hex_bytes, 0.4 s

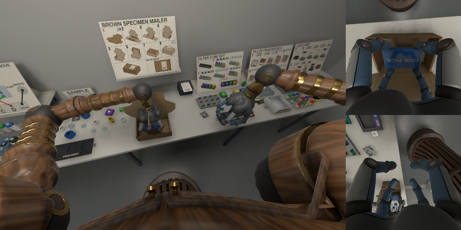R 303 556 355, -22 97 -8, -59 -20 -79, 60, tips 0 -40 179, 39 0 179, 0 40 179, -40 0 179. L -131 643 370, 0 100 0, -58 0 -81, 96, tips 0 59 178, 58 1 178, -2 -57 178, -58 -1 178. Base. Head -8 56. Camera 765, 0 83 56, 100 0 0

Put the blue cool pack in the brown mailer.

7FF7FF800800800800B1A80080080080080080080080080080080080073C775AA88127EE7C6960800800800800800800800800800800800800800800800800800
